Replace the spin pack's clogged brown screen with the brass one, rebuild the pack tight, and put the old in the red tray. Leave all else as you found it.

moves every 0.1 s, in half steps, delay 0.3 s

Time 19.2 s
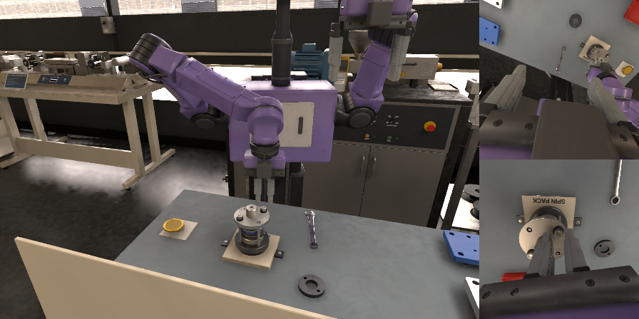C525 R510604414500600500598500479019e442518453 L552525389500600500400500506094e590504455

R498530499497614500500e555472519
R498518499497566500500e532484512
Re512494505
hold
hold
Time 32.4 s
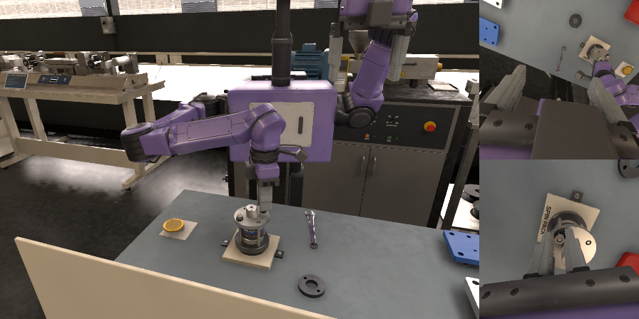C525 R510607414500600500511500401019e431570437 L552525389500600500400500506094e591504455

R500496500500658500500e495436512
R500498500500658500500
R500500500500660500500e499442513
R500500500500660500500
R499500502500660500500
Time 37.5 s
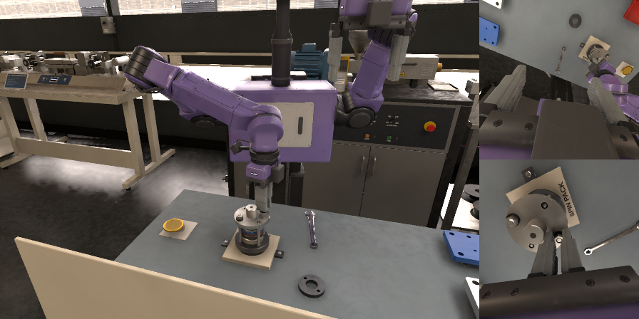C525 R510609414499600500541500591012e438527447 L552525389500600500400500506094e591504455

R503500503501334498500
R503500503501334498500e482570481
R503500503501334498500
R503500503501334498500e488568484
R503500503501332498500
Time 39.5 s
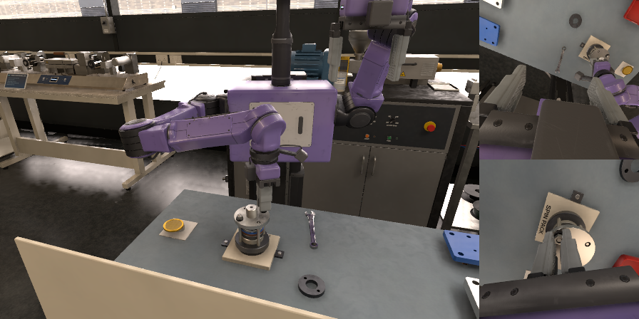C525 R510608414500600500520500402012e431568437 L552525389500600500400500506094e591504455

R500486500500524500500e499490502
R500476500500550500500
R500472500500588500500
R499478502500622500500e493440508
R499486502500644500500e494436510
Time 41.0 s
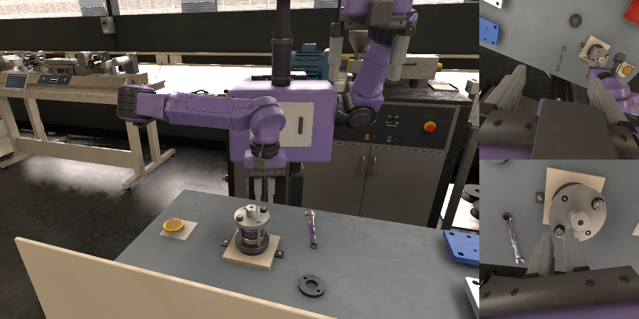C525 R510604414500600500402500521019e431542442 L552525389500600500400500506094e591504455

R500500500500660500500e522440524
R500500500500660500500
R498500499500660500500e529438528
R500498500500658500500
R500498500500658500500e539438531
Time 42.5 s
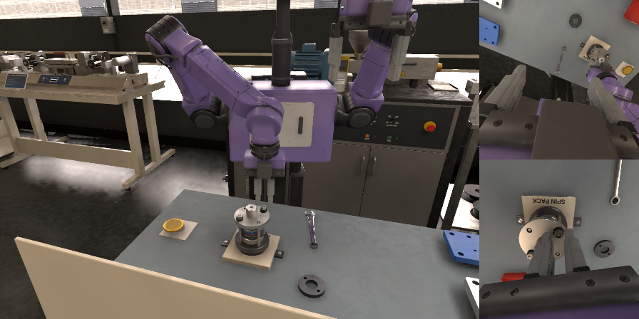C525 R510604414500600500598500479019e453509460 L552525389500600500400500506094e591504455

R498524499500614500500e562490520
hold
hold
R500502500
R500500500500502500500
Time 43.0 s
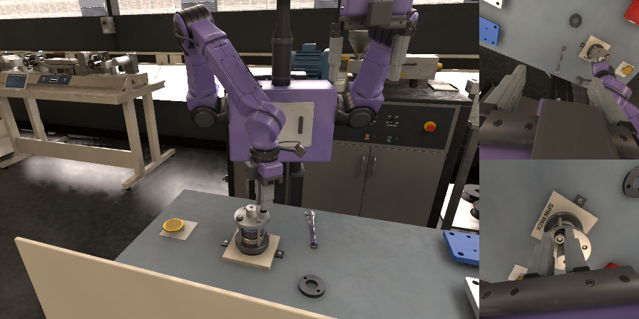C525 R510608414500600500526500403019e470502467 L552525389500600500400500506094e591504455

hold
hold
R500500500
R500500500500500500481
hold
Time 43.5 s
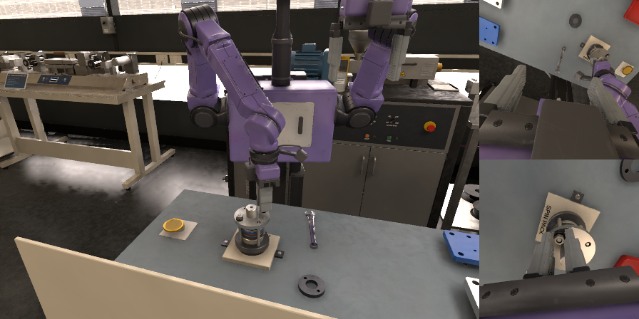C525 R510608414500600500520500402019e470502468 L552525389500600500400500506094e591504455

hold
hold
R500500500500474500500
R500500500500428500500
R500500500500382500500e437518466
R500500500500354500500
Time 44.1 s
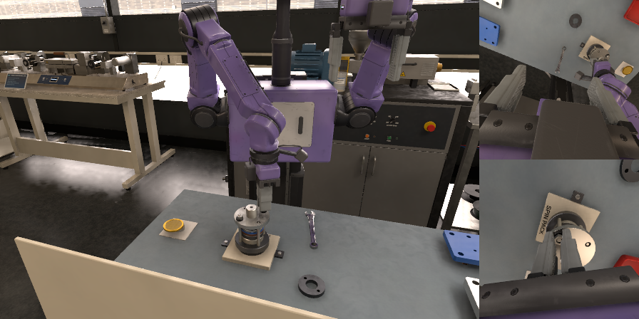C525 R510608414500600500520500402012e471502468 L552525389500600500400500506094e591504455

R500500500500344500500e414536452
R500500500501342498500
R500500500501342498500
R500500500501342498500e425554456
R503500500501340498500
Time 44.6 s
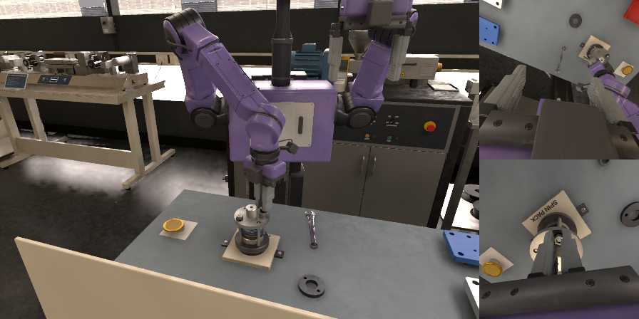C525 R510608414499600500579501438012e460506462 L552525389500600500400500506094e591504455

R503500500501340498500e433564458
R503500500501340498500
R503500500501342498500e445568463
R503500500501342498500
R504500501501342498500
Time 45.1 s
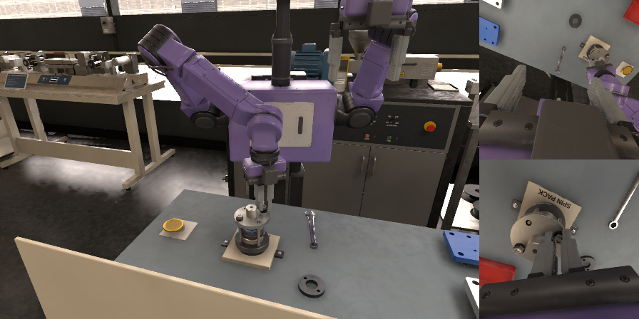C525 R510608414499600500592501540012e446516453 L552525389500600500400500506094e591504455

R504500501501340498500e462566470
R504500501500340497500
R504500501501340498500e468570472
R504500501501340498500
R503500503501340498500
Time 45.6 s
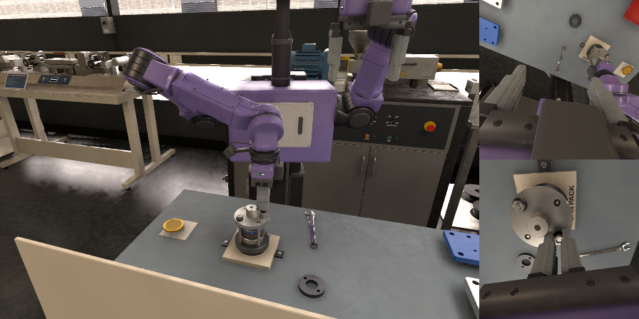C525 R509608414499600500508500600012e437528447 L552525389500600500400500506094e590505455

R505500504501340498500e483564480
R505500504501340498500
R505500504501340498500e486566483
R503500503501340498500
R502500504501340498500e491564486
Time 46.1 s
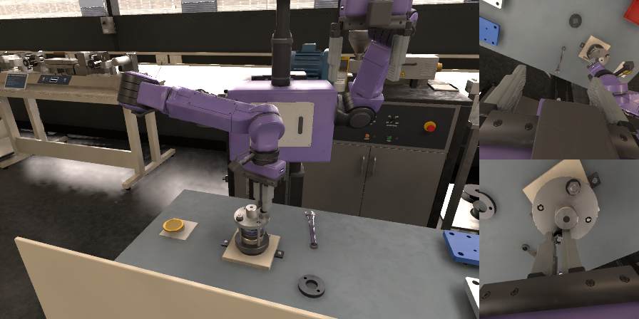C525 R510608414499600500416500554012e432540442 L552525389500600500400500506094e591504455

R502500504501340498500
R502500504500340500500e498566487
R502500504500340500500
R502500504500340500500
R500500503500340500500e505560491
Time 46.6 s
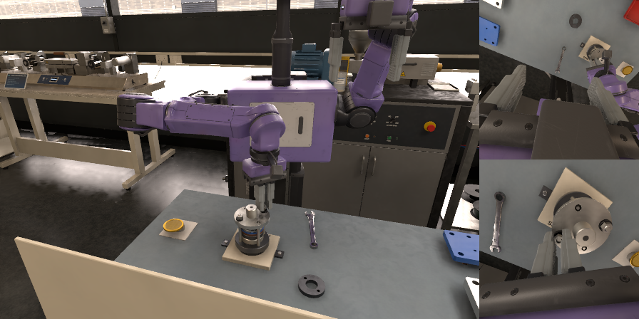C525 R510608414500600500419500441012e430555439 L552525389500600500400500506094e591504455

R500500503500340500500
R500498503500366500500e508564494
R500496503500412500500e510552495
hold
R500496500
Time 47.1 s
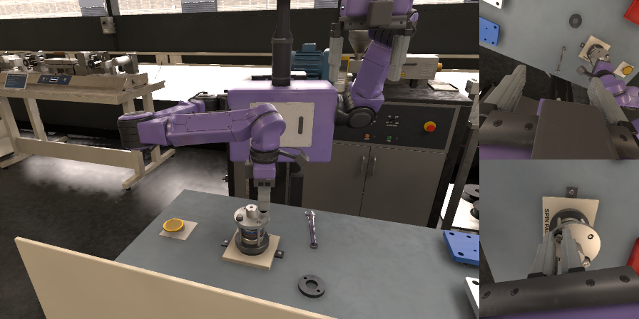C525 R510608414500600500503500400012e430564438 L552525389500600500400500506094e591504455

hold
hold
hold
hold
R500484500500506500500
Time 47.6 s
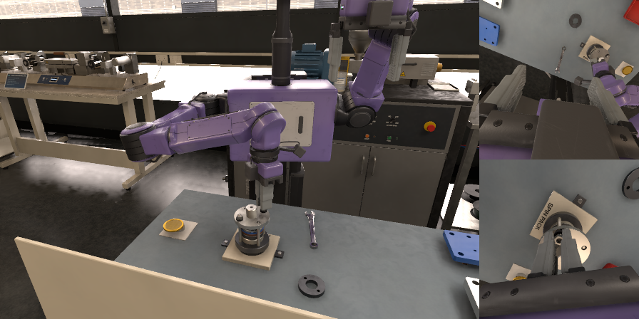C525 R510607414500600500540500409012e431571437 L552525389500600500400500507094e591504456

R497470497500516500500
R486464483500548500500
R470470464500582500500e482458511
R453482444500616500500e474458517
R441490430500636500500e472464520
R436496424500648500500
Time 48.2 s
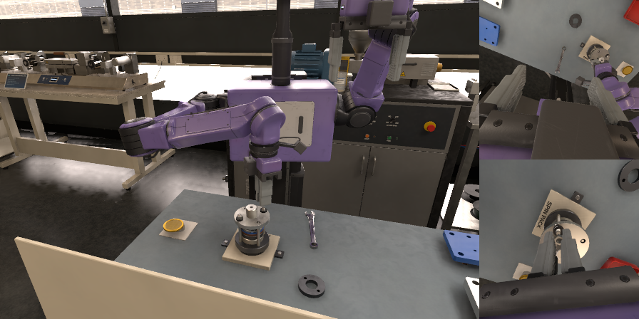C525 R509604413500600500528500404012e431567437 L552525389500600500400500506094e591504456

R435498422500652500500
R435500422500652500500e481464518
R435502422499652502500e487468515
R439508426499652502500e494472510
R443518432499654502500e500472506
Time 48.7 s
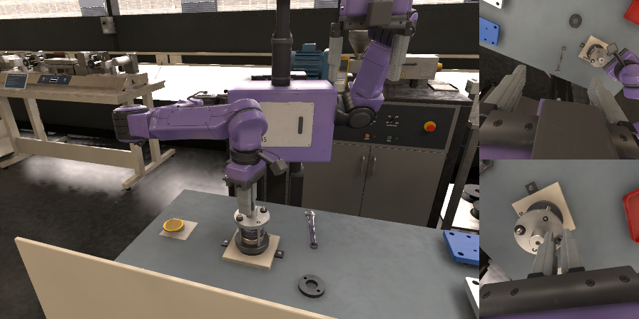C525 R498602399500600501440500420012e426559441 L552525389500600500400500506094e591504455

R449534440499654502500e498484506
R457554446499652502500
R464584459499648502500
R475610471500640500500e504520493
R485626484500628500500e501532493
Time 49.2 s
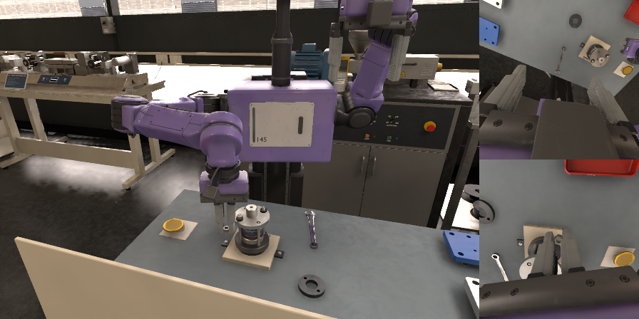C525 R486605386500600501401500512012e425553443 L552525389500600500400500506094e591504455

R494628492498614499500
R497608497499592502500
R500586500499568502500
R502560501499540502500
R502544501498520499500
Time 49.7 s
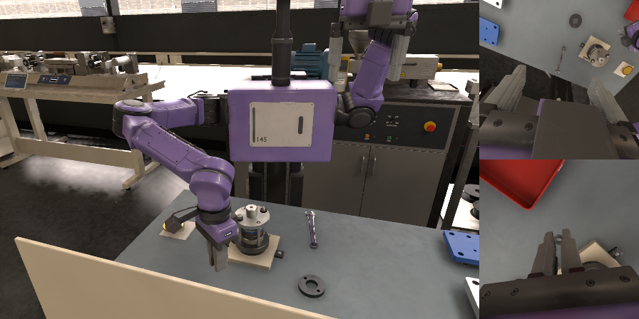C525 R482627381500600501448500585012e426557441 L552525389500600500400500506094e591504455

R500526500
hold
R499504502500500500500
hold
hold
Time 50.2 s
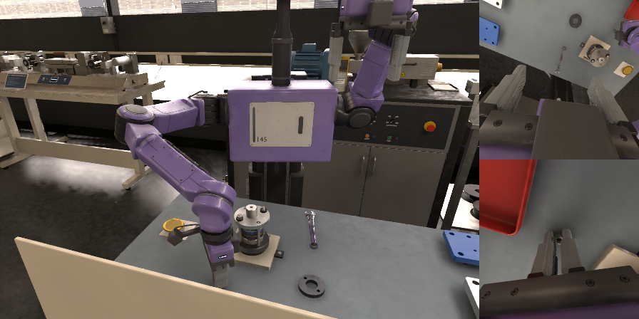C525 R482638381500600500470500595012e427560440 L552525389500600500400500506094e591504455

hold
R500500500500500500510
R500500500500500500507
hold
hold
R500490500500502500500
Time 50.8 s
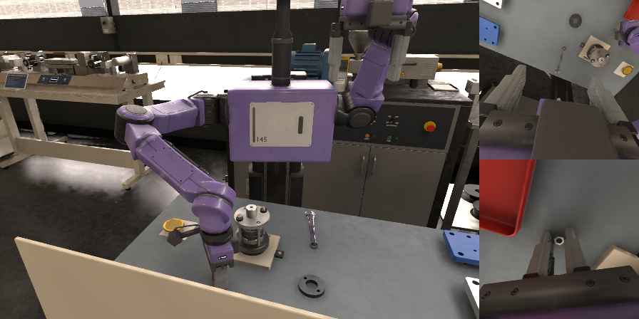C525 R482638381500600500470500595021e427560440 L552525389500600500400500506094e591504455

R500474500500506500500
R500446500500524500500e499474504
R500416500500550500500e498458509
R502388501500578500500
R503368505500600500500
R508368515500618500500e509408523
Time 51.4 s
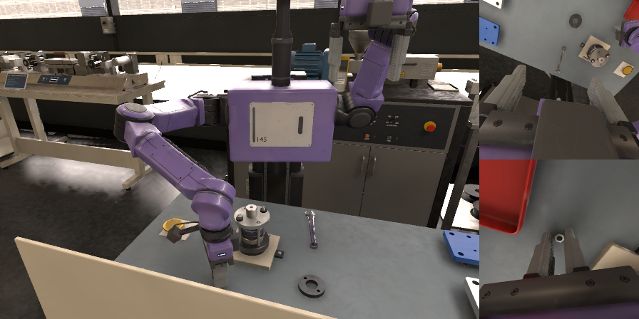C525 R482635381500600500473500596019e427559440 L552525389500600500400500506094e591504455

R515382529500634500500e512406529
R518410540503646500500e513414530
R520438541503654500500e518418531
R521462542503656500500e521426531
R521476542500658500500e523428531
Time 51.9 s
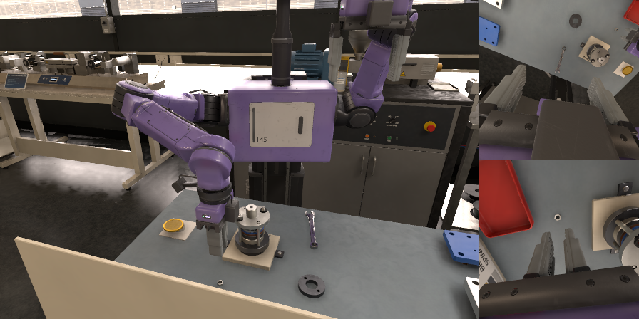C525 R483612382500600499537501593019e427544444 L552525389500600500400500506094e591504455

R523486547500658500500e526430534
R524490552500658500500e532428536
R525494556501658498500e540426540
R527496558501658498500e548426542
R527498555501652498500e554428544
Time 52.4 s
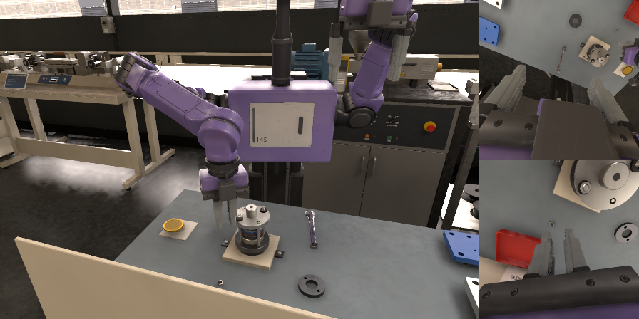C525 R487603391500600500599500514019e431528450 L552525389500600500400500506094e591504455

R525500554500644500500e557434544
R522500545500624500500e552444540
R517500536500596500500
R510500525500564500500
hold
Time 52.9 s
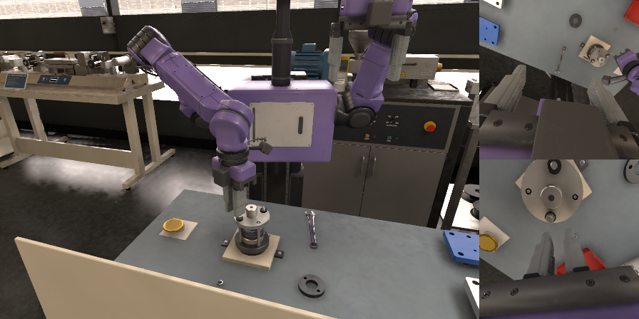C525 R493602402500600500562500421019e440514459 L552525389500600500400500506094e591504455

hold
hold
hold
R500508500500500500500
R500518500
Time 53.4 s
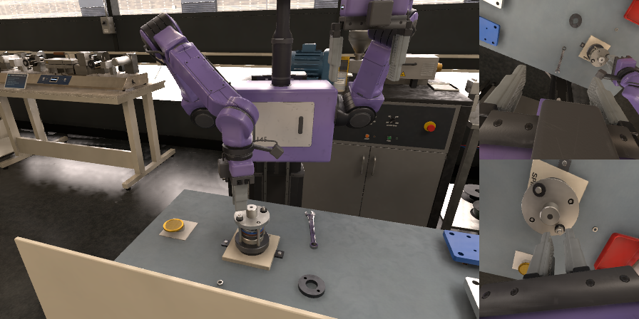C525 R495602407500600500521500402019e447508463 L552525389500600500400500506094e591504455

R500528500
R500532500
R500532500
R500530500
R500520500
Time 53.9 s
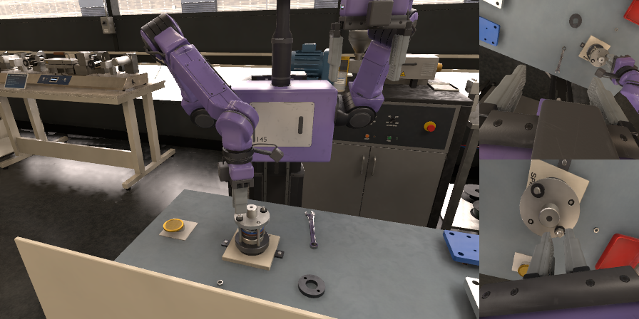C525 R495605407500600500520500402019e447508462 L552525389500600500400500506094e591504455

hold
hold
hold
hold
R500500500501500498481
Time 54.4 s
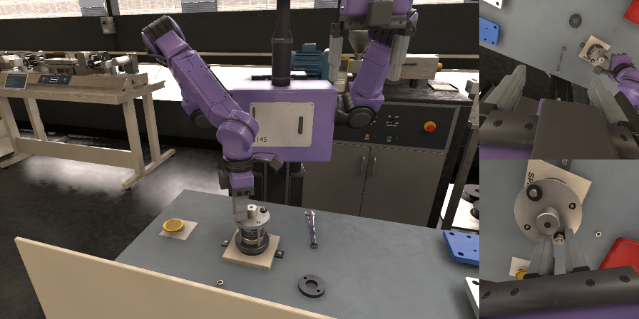C525 R495610406500600500520500402019e448509460 L552525389500600500400500506094e591504455

hold
hold
hold
R500500500500474500500e484512494
R500500500500426500500
R500500500500378500500e442544476
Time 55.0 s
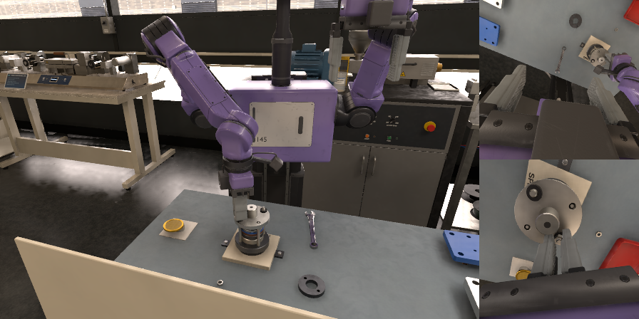C525 R495610406501600500520500402012e448510460 L552525389500600500400500506094e591504455

R500500500500350500500e433554471
R500500500500338500500
R500500500500336500500e437564472
R500500500500334500500
R501500498500334500500e447568475
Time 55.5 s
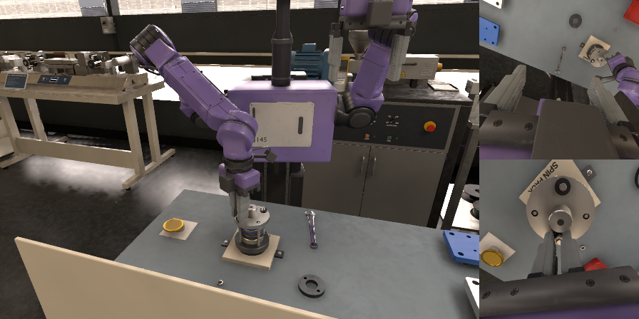C525 R495610407500600500580500440012e439517456 L552525389500600500400500506094e591504455

R502500501498334499500
R503500500498334499500e457566479
R503500500501334498500
R503500500501334498500e469562481
R503500500501334498500
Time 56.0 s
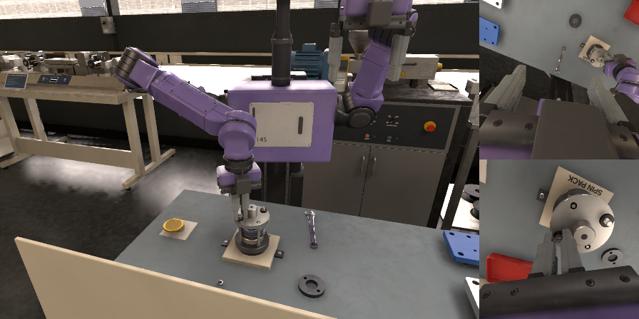C525 R494610406499600500589501546012e429529452 L552525389500600500400500506094e591504455

R503500500501334498500e475560486
R503500500498334499500
R503500500500334500500e482558487
R503500503500334500500
R503500503500334500500e486556488
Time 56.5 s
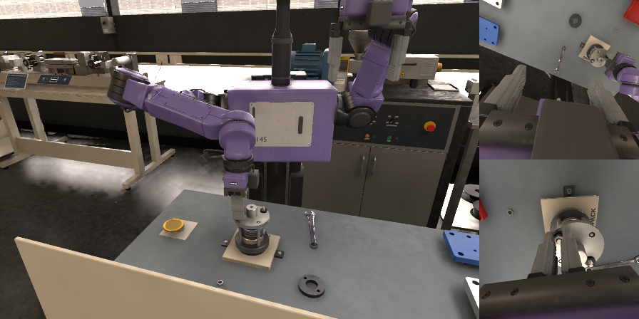C525 R494610406500600500508500600012e424538449 L552525389500600500400500506094e591504455

R503500503501334498500
R503500503501334498500
R503500503501334498500e491554492
R503500503501334498500
R503500503501334498500
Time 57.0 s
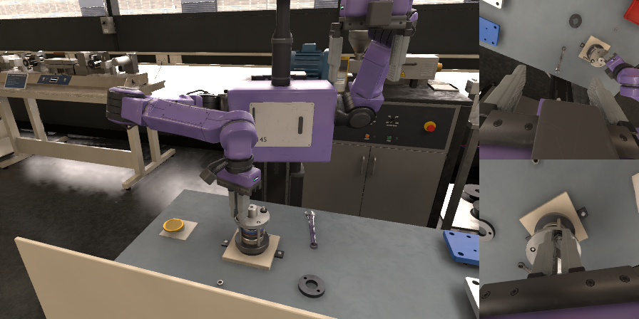C525 R494609406499600500414500551012e421549447 L552525389500600500400500506094e591504455

R503500503501334498500e499552492
R503500503501336498500
R502500501501336498500e501556493
R502500501500334500500
R502500501500334500500e505556494
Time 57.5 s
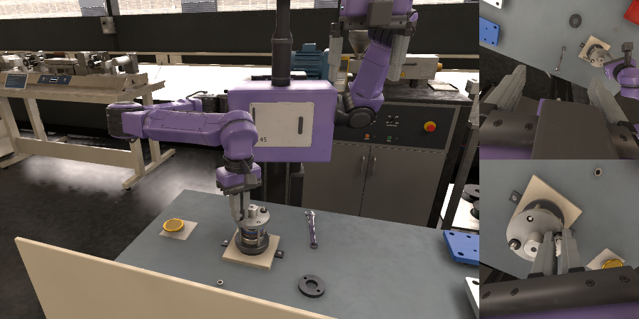C525 R495609406500600500417500444012e420558445 L552525389500600500400500506094e591504455

R502500501500360500500
R502500501501408498500
hold
hold
hold
